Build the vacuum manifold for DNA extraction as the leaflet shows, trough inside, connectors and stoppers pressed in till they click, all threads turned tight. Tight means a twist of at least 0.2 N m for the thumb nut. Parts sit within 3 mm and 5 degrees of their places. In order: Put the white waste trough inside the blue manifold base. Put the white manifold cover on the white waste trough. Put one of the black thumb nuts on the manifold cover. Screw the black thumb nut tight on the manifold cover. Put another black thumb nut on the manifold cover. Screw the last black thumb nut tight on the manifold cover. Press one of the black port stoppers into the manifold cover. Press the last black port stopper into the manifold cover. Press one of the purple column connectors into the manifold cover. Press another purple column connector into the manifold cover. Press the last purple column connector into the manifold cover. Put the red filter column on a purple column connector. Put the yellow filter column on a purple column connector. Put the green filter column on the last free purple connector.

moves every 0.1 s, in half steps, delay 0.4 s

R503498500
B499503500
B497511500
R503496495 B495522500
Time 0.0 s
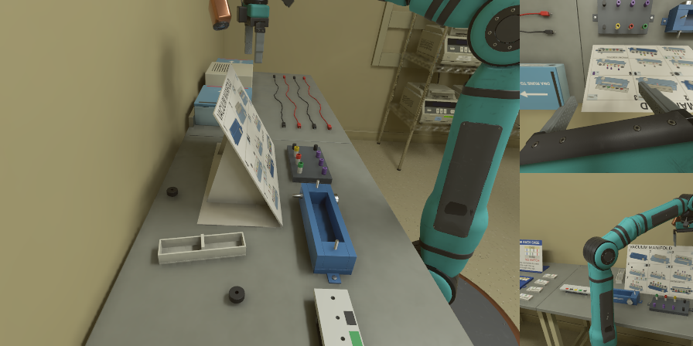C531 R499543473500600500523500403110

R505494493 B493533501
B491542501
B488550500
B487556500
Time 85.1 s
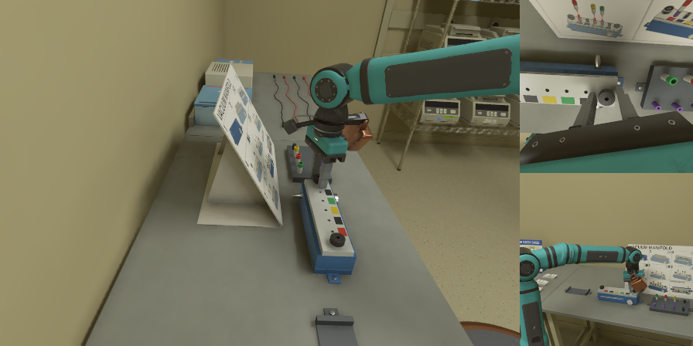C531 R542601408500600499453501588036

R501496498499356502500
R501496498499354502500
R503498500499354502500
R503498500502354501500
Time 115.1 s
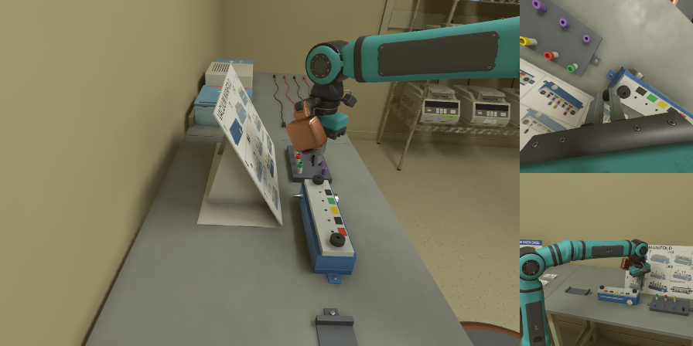C531 R540591414500600501572501430012

R509514384
R506526416
R504534446
R502532472
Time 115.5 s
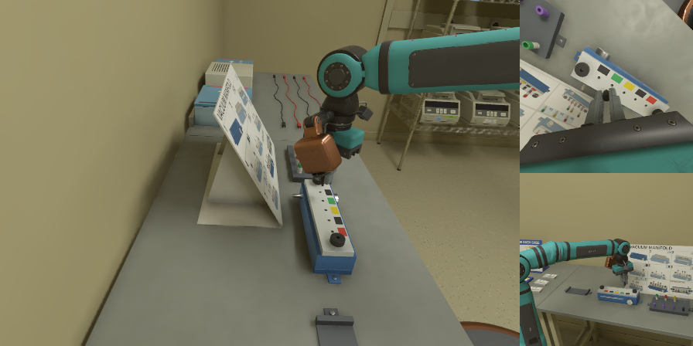C531 R541590387500600501572501430012

R503524490
R502512497
hold
hold
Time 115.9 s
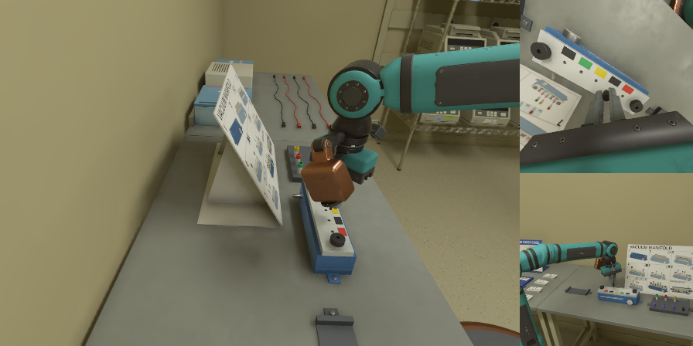C531 R542594375500600501572501430012

hold
R500500497
hold
R500508497
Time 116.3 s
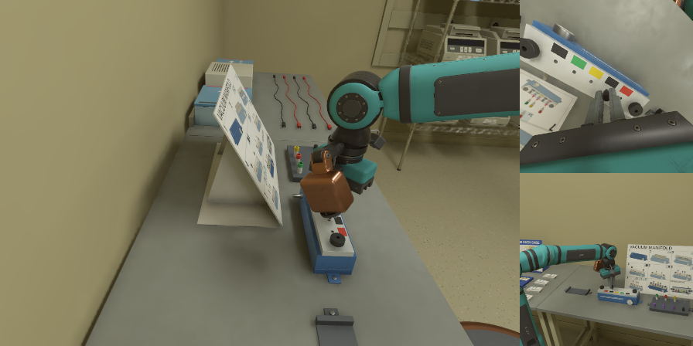C531 R542597373500600500572500430012

R501514498
hold
hold
hold
hold
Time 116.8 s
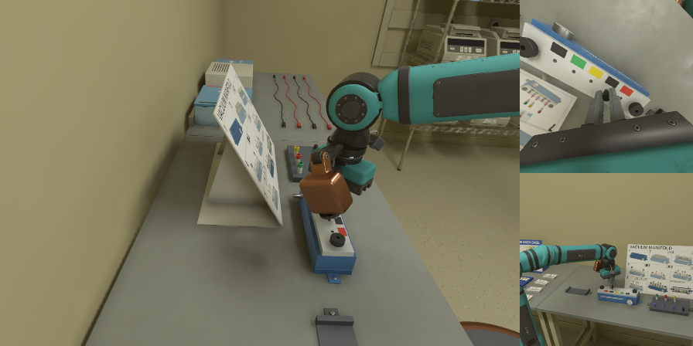C531 R542598373500600500572500430012

R501510498
R501522498
R501524498
hold
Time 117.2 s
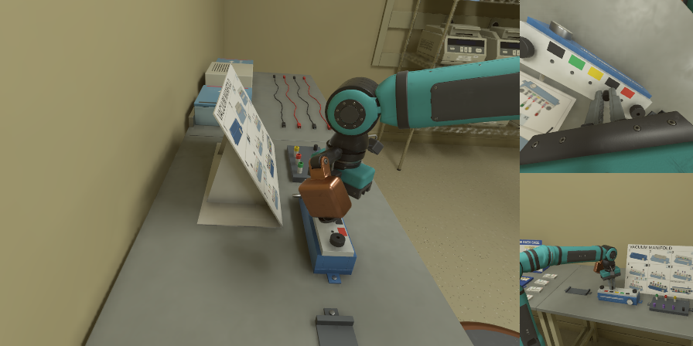C531 R542599373500600500572500430012

R503510500
R503502500
R503500500
hold
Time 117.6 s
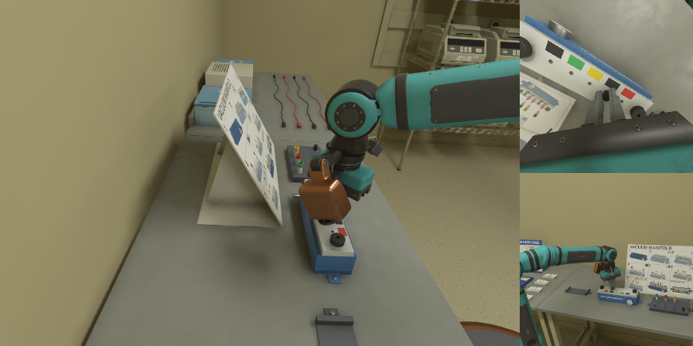C531 R542600373499600500572501430012

hold
hold
R503498500
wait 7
R503498500500500500510
R503498500500500500507
hold
hold
R501494498
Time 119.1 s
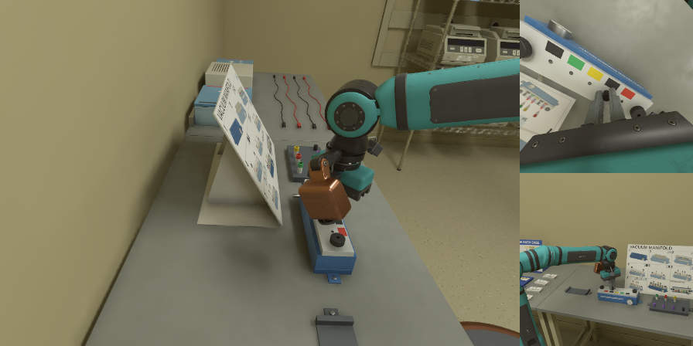C531 R542600373500600500572500430012

R501482498
R502468501
R505450511
R508442527
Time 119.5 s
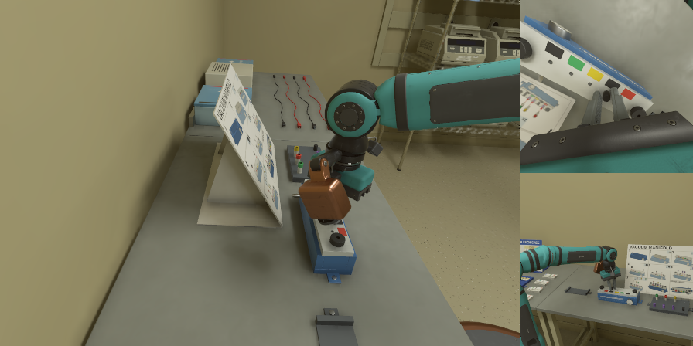C531 R542600373500600500572500430019

R508450557
R513466585500500500507
R515488611
R517500625
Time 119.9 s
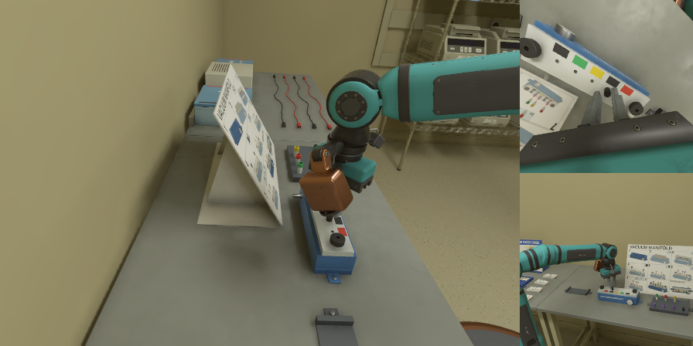C531 R542595374500600500572500430019

R519508633
R519512636
R519512639
R519512639
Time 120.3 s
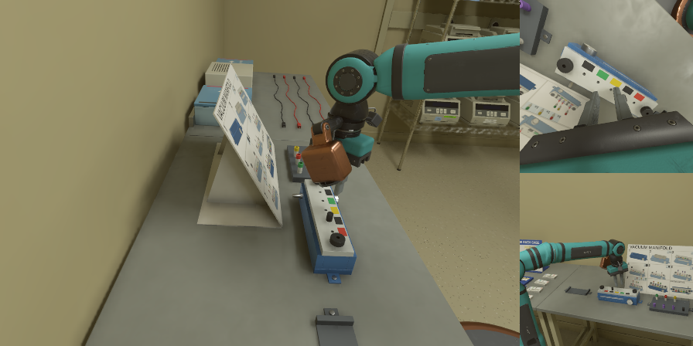C531 R544590388499600499572500430026

R518514638
R519514636
R518514638
R519512639
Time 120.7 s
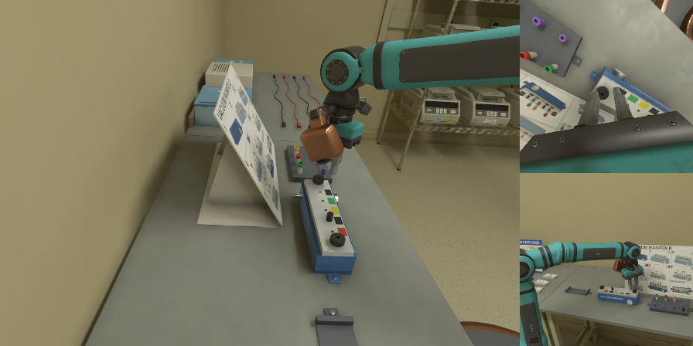C531 R546593413499600499572500430026

R519512639
R518512638
R519512636
R517514635
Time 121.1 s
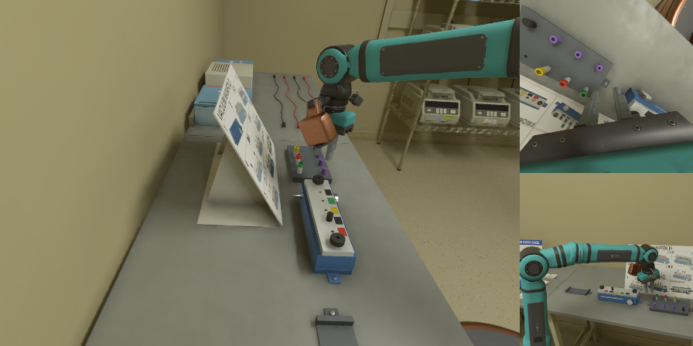C531 R548595433499600499572500430026

R517518625
R516522609
R514528581
R509530553
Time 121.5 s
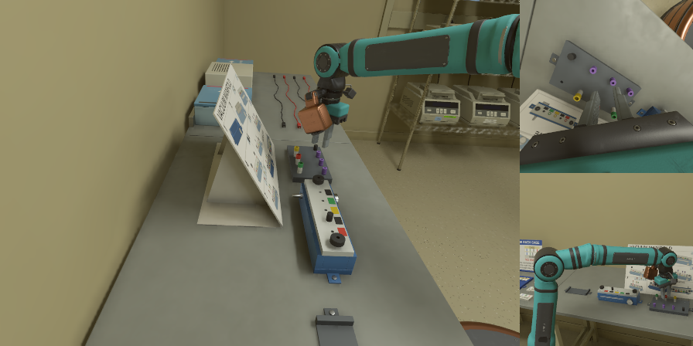C531 R551597456499600499572500430026

R506526526
R502518511
hold
hold
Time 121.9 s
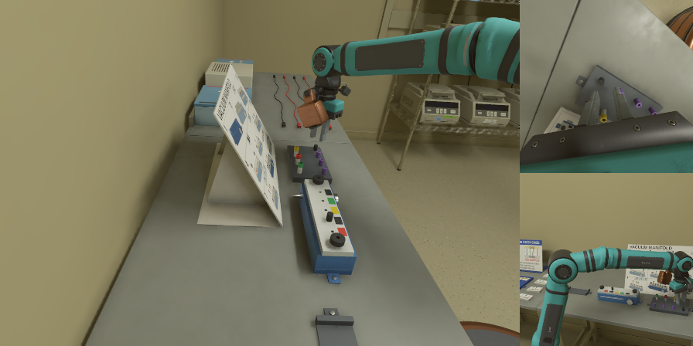C531 R553602473500600499572500430026

hold
R503500500
R504506498
R504516498
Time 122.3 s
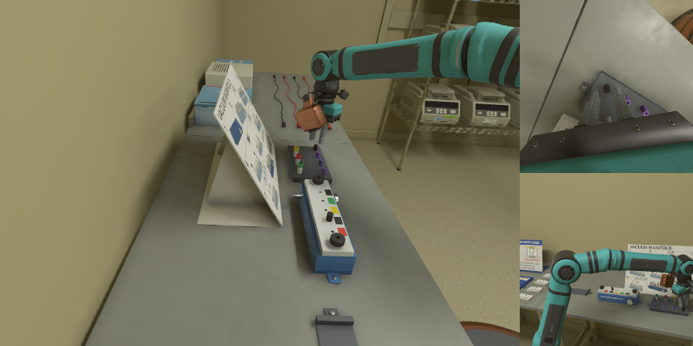C531 R553605476500600500572500430026

R504524498
R503530500501500498500
R503526500
R501518498
hold
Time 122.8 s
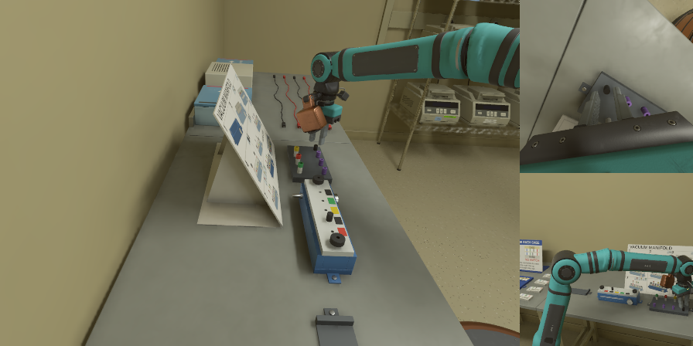C531 R553606476500600500572500430026

hold
R503500500
R503498500500500500475
hold
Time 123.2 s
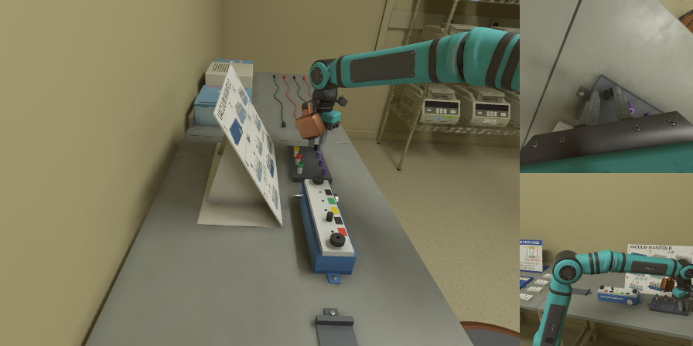C531 R553611476500600500572500430026

hold
hold
R501490498
R501476498
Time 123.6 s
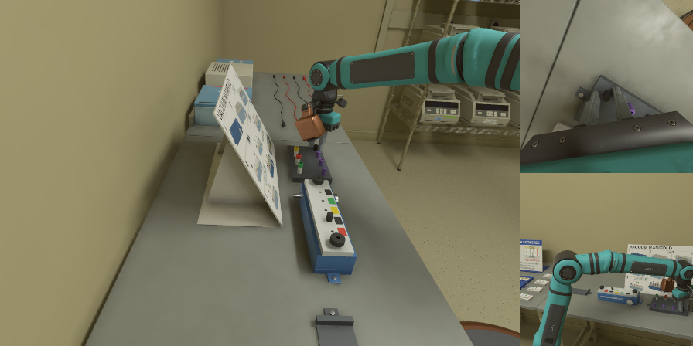C531 R553612476501600500572500430022

R502454494
R502432487
R498420469
R493424441
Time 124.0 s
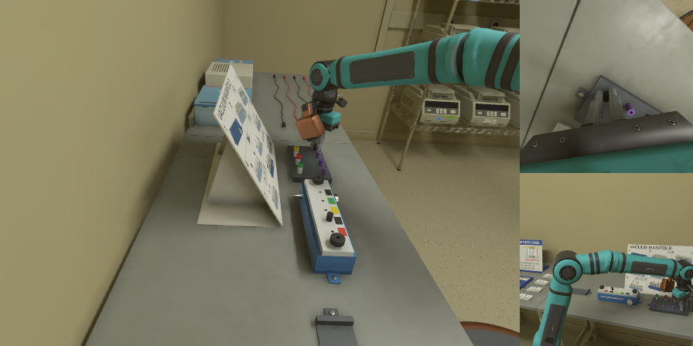C531 R553611476501600500572500430012

R486442412
R483460385
R482474370
R482480360
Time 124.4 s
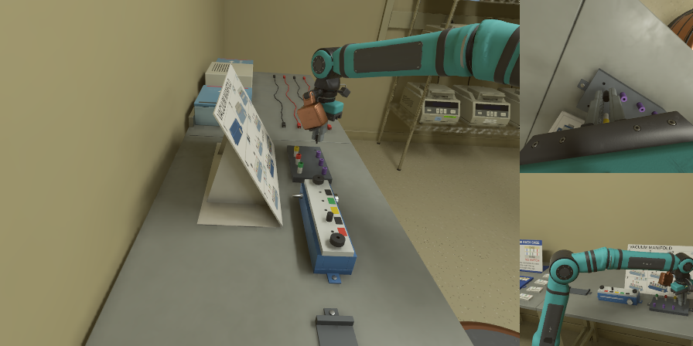C531 R553601473500600500572500430012

R481482357499500502500
R481484357
R480484358
R480484358
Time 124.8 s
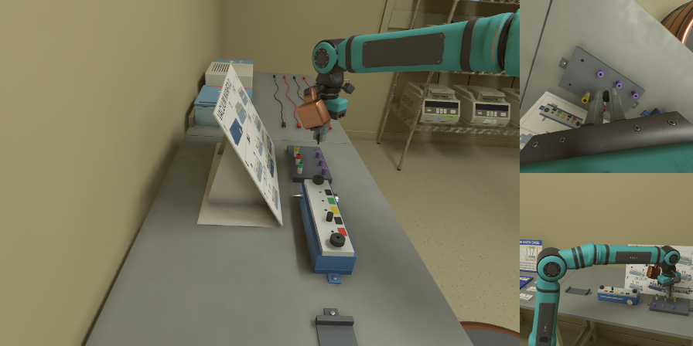C531 R550595455501600501572500430012

R480484358
R481484357
R481490364
R482502380
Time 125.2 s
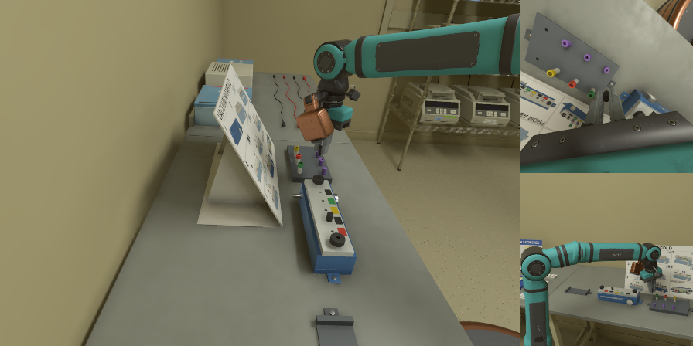C531 R546592429500600501572500430012

R488516406
R493530437
R497534463
R499528484
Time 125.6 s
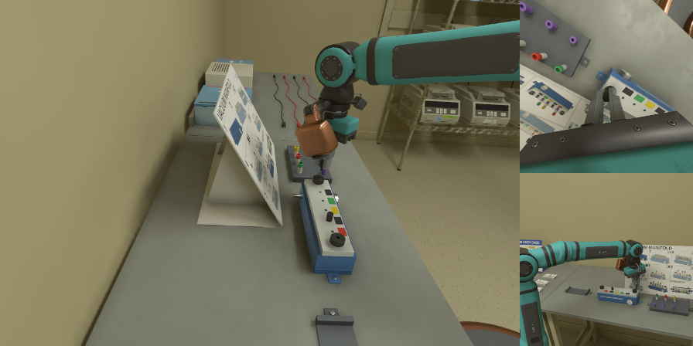C531 R543591409500600501572500430012

R500516493
R502508497
hold
hold
